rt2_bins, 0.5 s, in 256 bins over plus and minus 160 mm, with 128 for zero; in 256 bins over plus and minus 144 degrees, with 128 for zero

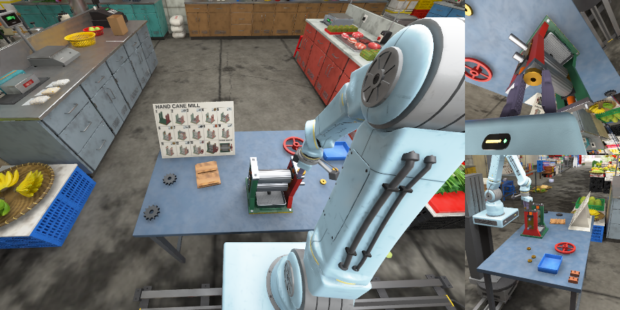R 385 -65 250, 0 -1 -100, -82 57 0, 27. Base. Head 0 49. Camera 18 184 779, 65 0 -76, 0 -100 0

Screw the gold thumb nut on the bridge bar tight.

0 138 132 128 128 128 76 191 128 128 128 128 128
